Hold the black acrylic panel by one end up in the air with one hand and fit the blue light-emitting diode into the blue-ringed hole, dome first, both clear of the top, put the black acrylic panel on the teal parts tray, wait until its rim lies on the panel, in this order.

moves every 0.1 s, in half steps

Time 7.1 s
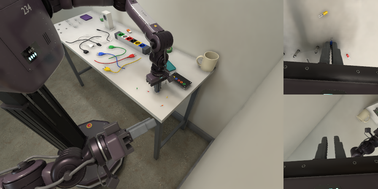C550 R505590299586504551464576554015e371593246 L515655383500600499415500447004e476557439

hold
hold
L497498500500500500504
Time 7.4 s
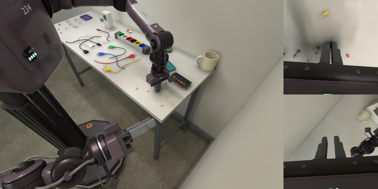C550 R505590299586504551464576554015e371593246 L515656383500600500415499447003e476557439

hold
hold
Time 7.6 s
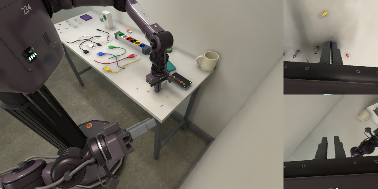C550 R505590299586504551464576554015e371593246 L515655383500600500415499447003e476557439

hold
hold
hold
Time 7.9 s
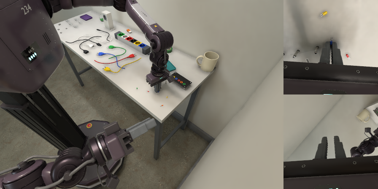C550 R505590299586504551464576554015e371593246 L515655383500600500415499447003e476557439

R500500510498498497500 L498492501
R502500519495498491500 L498486501
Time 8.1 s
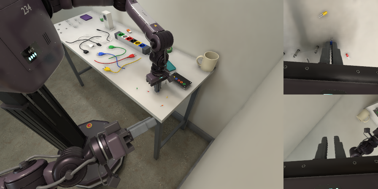C550 R505590300585503552465577553015e372593246 L515654383500600499415499447003e476557439

R506500531492496486500 L498476501
R509504544487494480500 L497468502496500501500
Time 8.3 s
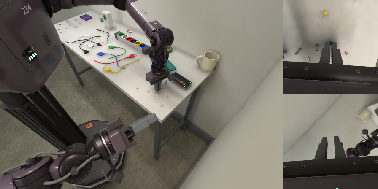C550 R506590303585501553467580551015e373594247 L515653383500600499415499447003e476556439

R512504554484492474500 L498464501488502502500
R513506561482492471500 L498464501482504504500
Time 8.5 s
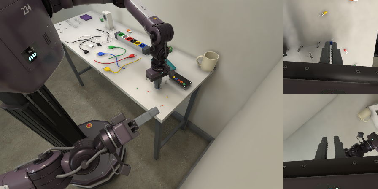C550 R508591310582495556476587543015e377597248 L515648383499600494414496449003e475554442

R514506563481492469500 L498466501477504506500
R513506564481490469500 L500470503472504507500
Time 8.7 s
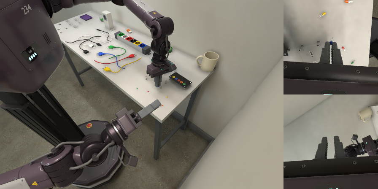C550 R510592317580490560485592536015e381600251 L515644383496599484414489451003e473554446

R513506564482490471500 L498472504471506508500
R513506561482492471500 L498470504468506508500
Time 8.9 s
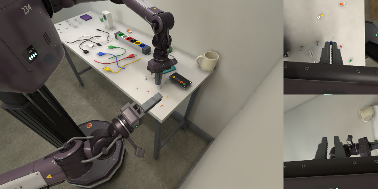C550 R512593324576485563495596529015e386603253 L515641384493596473413481454003e470553451

R511508563481492469500 L499470506468504508500
R511508563481490469500 L499470506469504506500
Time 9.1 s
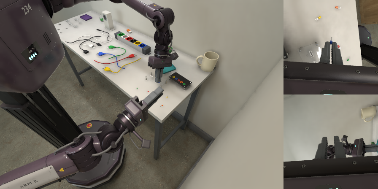C550 R513593330573482566503597523015e391605255 L515639384490593464413475457004e467554455

R511508563482490471500 L499470506469506506500
R511508563482492471500 L502470506469506506500e490496513
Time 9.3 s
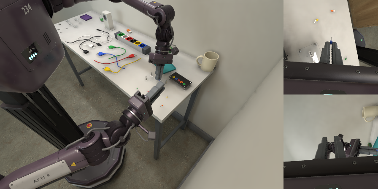C550 R515594337568479570513598516015e397606257 L516635385487588454413468463004e465554457

R510508561481492469500 L501470504469504506500
R510510561481490469500 L501470507469504506500
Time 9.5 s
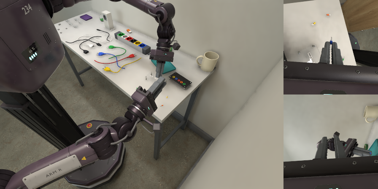C550 R517596346562476575527596508015e402607259 L516631386483580442413460470004e464553459

R510510561482490471500 L499470506468506508500
R510510561482492471500 L499470506468506508500
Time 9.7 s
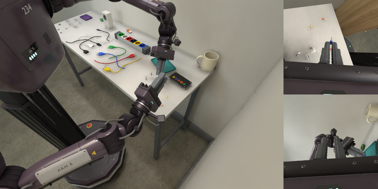C550 R518597353556475579538592503015e409607261 L516628387479571433414454477004e463554460

R510510561481492469500 L499468506469506506500
R509510562481490469500 L501468507469506506500
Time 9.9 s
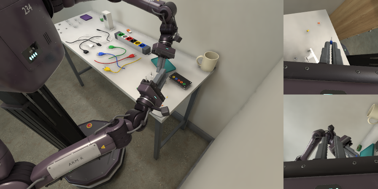C550 R520598360550474582549587497015e415607264 L517625388476562426415450485004e463554460

R507512561481490469500 L499468506469506509500
R509514559482492471500 L499466506469506509500
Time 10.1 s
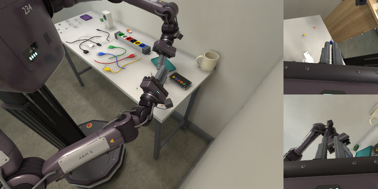C550 R521600367544475586559580493015e422605266 L517621388472552419417445493004e464555458

R506514559482492471500 L500466503469504506500
R503514559482492471500 L500466503469504506500
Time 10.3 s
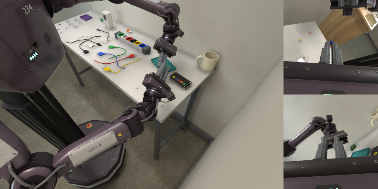C550 R522602372540476588566575491015e428604269 L518619389470544415418443499004e466554456

R501512553482492474500 L498468501474504506500
R501512543485492478500 L500472497478504505500
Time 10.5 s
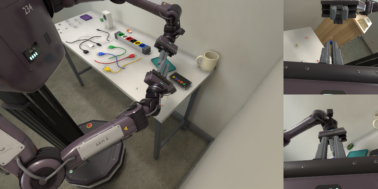C550 R523603379535478591574567488015e433602272 L518615390468534412419442507004e468554453

R499508531489494483500 L498480497482504504500
R498504520494498489500 L498486497488502502500
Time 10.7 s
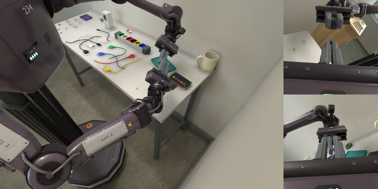C550 R523605383531480593579560487015e437600274 L519613390466526410420441513004e470552451

R496502508496500495500
hold
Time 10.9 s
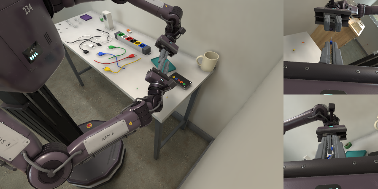C550 R523605384531481593580559486015e438600275 L518612390466525409420441514004e471552450

hold
hold
L498498497
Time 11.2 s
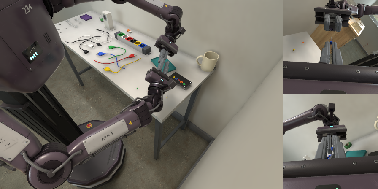C550 R523605384531481593579559486015e438599275 L518612390466525409420441513004e471552450

hold
R498498497
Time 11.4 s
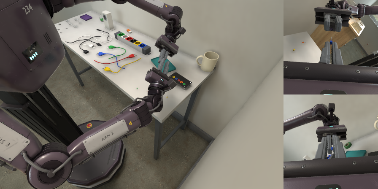C550 R523605384531481593579559486015e438599275 L518612390466525410420441513004e471552450

R496498495
hold
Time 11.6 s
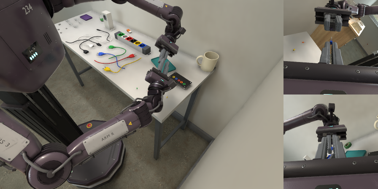C550 R523605383531481593579559486015e438599275 L518612390466525410420441513004e471552450

hold
hold
R499498498498502501500 L495498497502498499500
